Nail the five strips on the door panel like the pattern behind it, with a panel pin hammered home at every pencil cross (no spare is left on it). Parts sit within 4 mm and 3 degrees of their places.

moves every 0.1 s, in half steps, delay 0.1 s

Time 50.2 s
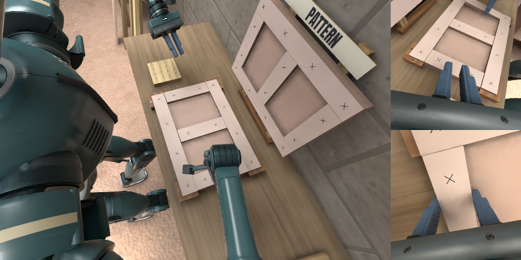C564 R530652282504600500467501595049e525580209 L497621383546558433418500443013e398577425

R500506500
R500504500500500502500
hold
R502500500
hold
hold
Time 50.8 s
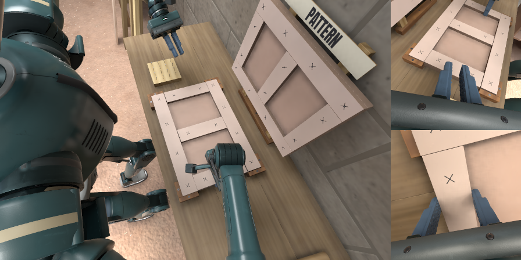C564 R530653282501600500467501595049e525580209 L497620382546558433418500443013e398577425

R500500500500500500512
hold
hold
hold
R500496500
R500480498
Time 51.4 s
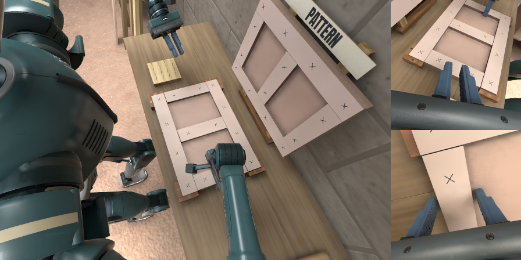C564 R530653282501600500467501595061e525580209 L497620382546558433418500443013e398577425

R501460494500500500487
R508452469500502500500
R514454441500504500500
R520466418500506500500
R521476408500506500500
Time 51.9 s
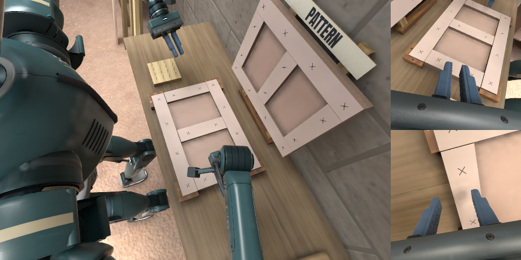C564 R532642273501600500469500595048e518576197 L497620382546558433418500443013e398577425

R522484404498506502500e441490429
R522486404498506502500
R524488404497506504500
R522490404497506506500
R522494402497508508500
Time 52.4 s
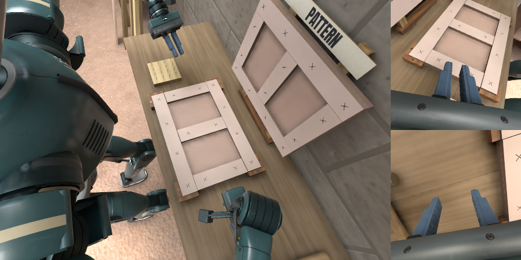C564 R538638247498600500475500597048e502575180 L497620382546558433418500443013e397578425

R520498400497508508500
R518500402497508510500
R520502404496508514500
R517506407496506518500
R514512415495506520500
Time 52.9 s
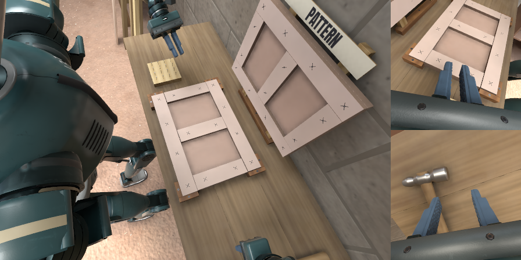C564 R543638218486599498482499598048e492577174 L497620382546558433418500443013e397578425

R510514431495504520500
R507512452496502516500
R503506476497502508500
hold
hold
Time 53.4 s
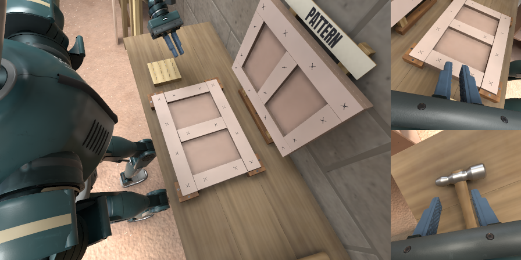C564 R545640207474597497485499599048e493578174 L497620382546558433418500443013e397578425

hold
R511516510501496496500
R520534515501494492500
R522544517502494488500
R518546517502494488500
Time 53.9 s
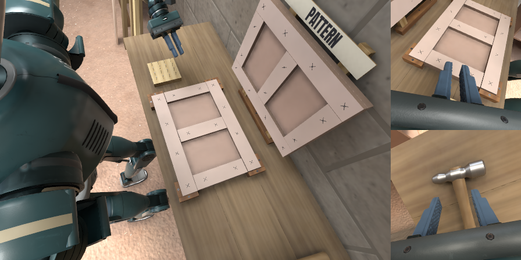C564 R548646210480598496482500598048e495578175 L497621383546558433418500443013e397578425

R509544511501496490500
R501542504501498492500
R496536499503500494500
R496530497
R498518500500500498500
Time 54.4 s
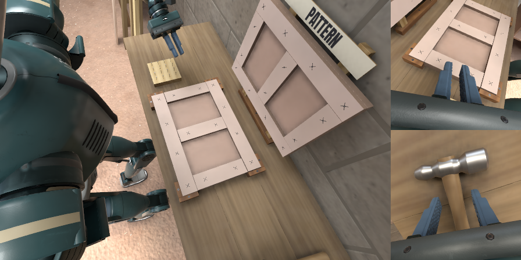C564 R549656211486599497480500598048e495580176 L497620382546558433418500443013e397578425

hold
R500502500500500498460
R500502500500500500460
R500502498500500500460
R500502498500500500465
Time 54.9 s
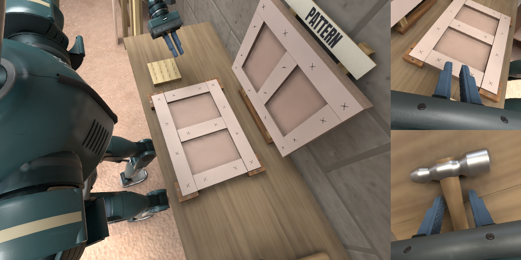C564 R548658211487599497480500598026e495580176 L497621383546558433418500443013e397578425

hold
hold
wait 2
R500476498
R500448498500502502500
R501416504500508500500
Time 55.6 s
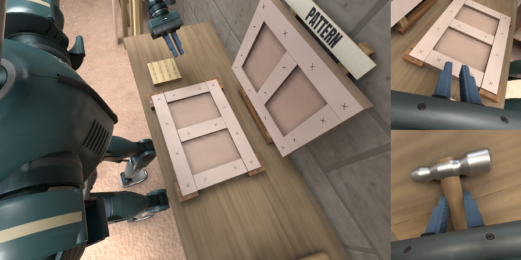C564 R549653211486599497480500598023e494579175 L497620382546558433418500443013e397578425

R499400510498516500500
R497416518496530499500
R495444523496542499500e504486503 Le498500500
R494462527496546499500
R496468528496546499500
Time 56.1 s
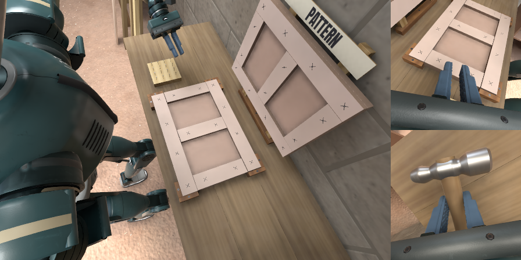C564 R548635215486599498506503600023e493576174 L497620382546558433418500443013e397578425

R494472527496548499500
R494472529498548500500
R494472529498548500500
R494472529496548501500
R493474535496548501500
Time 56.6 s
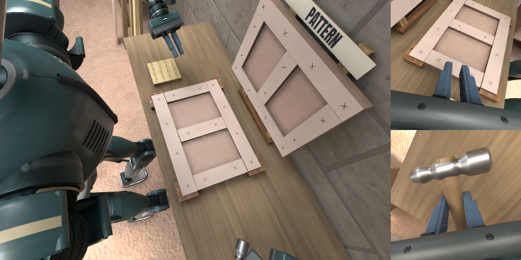C564 R546627223486599501553507585023e495575176 L497620382546558433418500443013e397578425

R490478543497546504500
R489480553497546506500
R485484561497546508500
R482488570497548510500e535486527
R481492576498548512500e538484532
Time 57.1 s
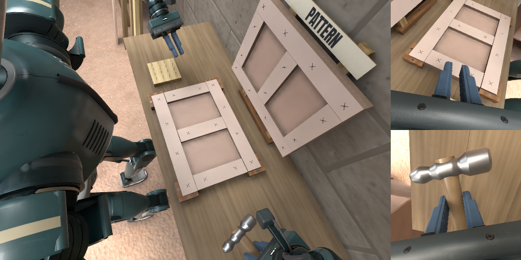C564 R543623236482598504581513557023e502573181 L497620382546558433418500443013e397578425

R480494582500546514500e538484534
R477496590500546514500e541492538
R477496592500546516500e541492542
R477498594500544516500
R479496594500546516500
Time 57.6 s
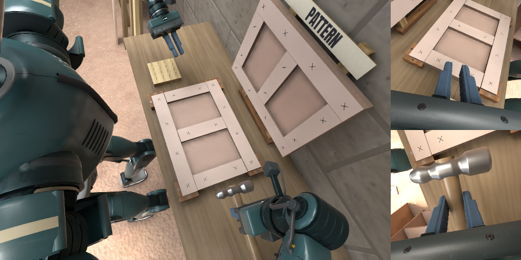C564 R537623262472595513595527514023e513570191 L497621382546558433418500443013e397578425

R479494594500546516500
R479496592500546516500
R479496592500546514500
R481496590502544516500
R482494588505542519500e523498540
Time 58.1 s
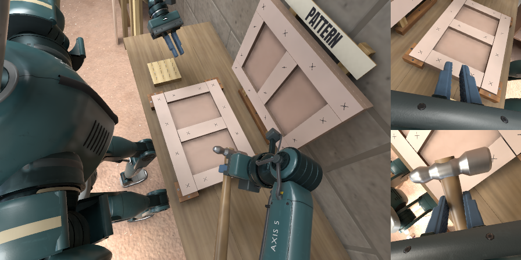C564 R531622287466590525587541473023e522570204 L497620382546558433418500443013e397578425

R482494582511540524500e516502529
R483494574516538527500
R487492565520534529500
R490490557524530530500
R492490545528526530500
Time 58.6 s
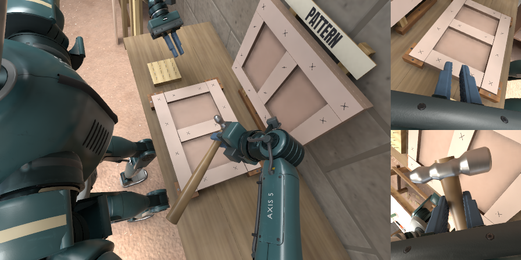C564 R527621305458577547564562456023e525574209 L497621382546558433418500443013e397578425

R495488536532524529500
R495486534532522529500
R495488534532520529500
R495488534532520529500
R496486532532520529500
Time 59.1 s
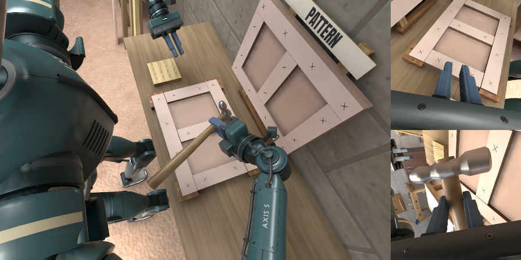C564 R525619316453546575535588467023e522587205 L497621383546558433418500443013e397578425

R496486532532520529500
R498486532532522531500
R498486530532520529500
R498488526531518527500
R499490522523514521500
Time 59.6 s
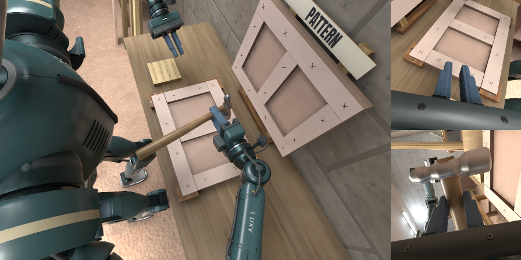C564 R524615325461509592505600492023e518603205 L497620382546558433418500443013e397578425

R500492514516510516500
R499494508509506509500
R498498502504502503500
hold
R500498500
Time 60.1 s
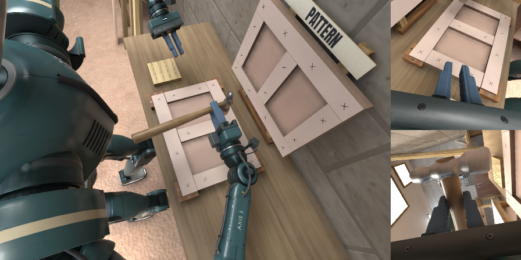C564 R524614327468496594494600502023e516608205 L497620382546558433418500443013e397578425

hold
B500504500
B500512500
B500520501
B500526501
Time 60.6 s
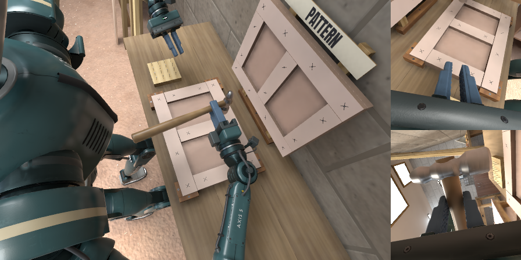C564 R523614332467496594494600502023e514608210 L495620387546558433418500443013e396578429

B500530501
B500531501
B500529501
B500525501
B500520501
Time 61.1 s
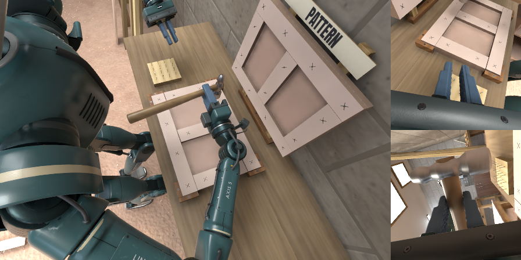C564 R518614346467496594494600502023e510608225 L490621401547558433418500443013e390578444

B500512500
hold
hold
hold
hold
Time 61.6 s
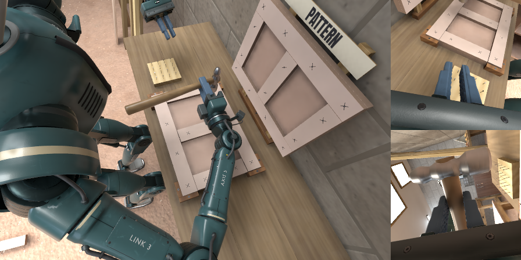C564 R516614350467496594494600502023e509608228 L489620404547558433418500443013e389578447

hold
hold
L503498480488496510527
L506498460477492521500
L508498441465488531500
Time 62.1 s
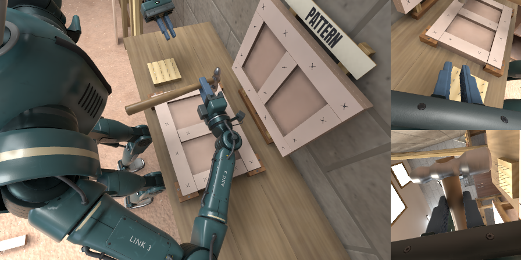C564 R516614350467496594494600502023e509608228 L489620400544555430420489441028e392578447

L508496426456486540500
L511494421451484544500
L512494417449484545500
L514492417447484545500
L513492419447484545500
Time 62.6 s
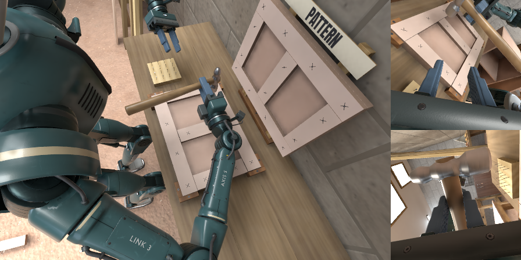C564 R516614350467496594494600502023e509608228 L492619381537539416441440446040e404579449

L515492421449484543500e550510501
L515490419449482545500
L515490421449482545500
L517492424451484544500
L521494422456486538500
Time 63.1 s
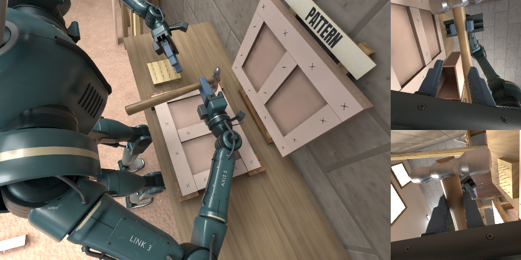C564 R516614350467496594494600502023e509608228 L497617360541512410482404479040e417585448

L525494423463488533500
L528496427477492519500
L529496437491496507500
L525498451
L517500468500500498460
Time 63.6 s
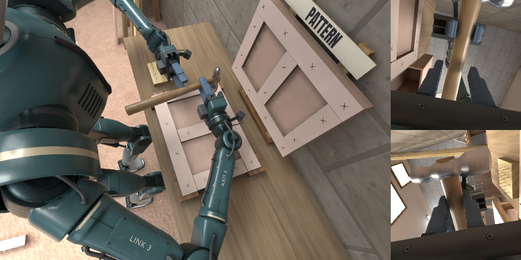C564 R516614350467496594494600502023e509608228 L505616340546501411502400500040e431598443

L508500485
L503500496
hold
hold
hold
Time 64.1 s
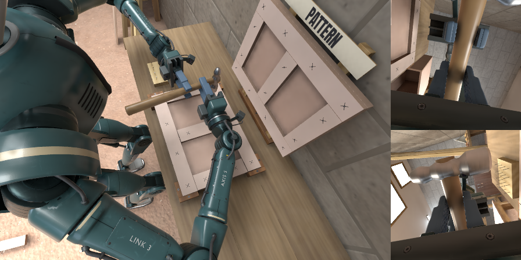C564 R516614350467496594495600502023e509608228 L506616338546500411501400500024e433600442

hold
hold
R500500500500500500511
hold
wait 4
R494500499500498500500
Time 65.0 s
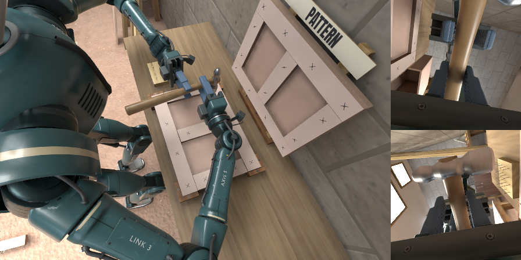C564 R516614350467496594495600502034e509608228 L506616338546501411502400500024e433599442

R482500499498492500500
R474500498496488497500
R470500498496486497500
R470500498496486497500
R474498500498488498500
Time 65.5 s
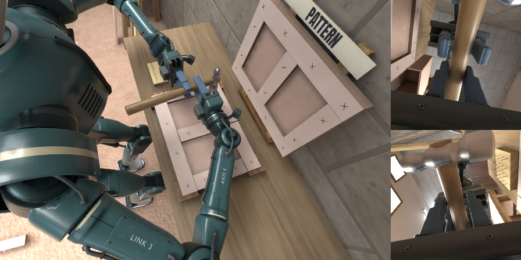C564 R510614349458499591496600499034e510606229 L506616338546501411502400500024e433599442

R482500499498492498500
hold
R498500500500498500500
R500500500500500500466
R500500500500500500500
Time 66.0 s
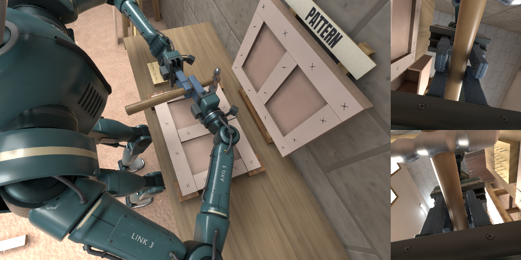C564 R508614349454500589497600498029e510606229 L506616338546501411502400500024e433599442

hold
R500498500
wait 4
R500498500
R500496500
hold
hold
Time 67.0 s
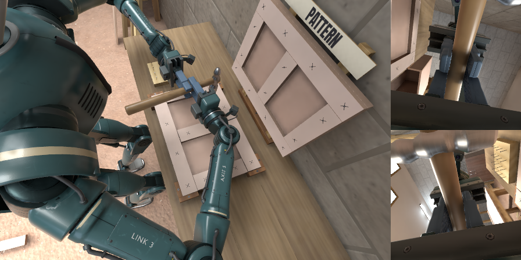C564 R508614349454500589497600498022e511606229 L506616338546500411502400500024e433599442

hold
L500500500502500500516
hold
hold
hold
L495500509
